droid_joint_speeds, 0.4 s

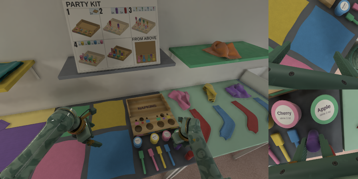R joints -6 6 9 108 144 124 130, 310 -322 50, 1 -1 -100, 0 -100 1, 29. L joints 26 28 -37 110 83 -111 13, 407 123 171, 11 -32 -94, -94 -35 1, 110. Torso joints 445. Base. Head -12 42. Camera 116 -18 709, 73 -16 -67, -21 -98 0

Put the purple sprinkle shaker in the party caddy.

[0.02, 0.20, -0.10, 0.28, -0.12, 0.49, -0.10, 0.84, 0.00, 0.00, 0.00, 0.00, 0.00, 0.00, 0.00, 0.00, 0.000, 0.000, 0.000, 0.000, 0.00, 0.00]
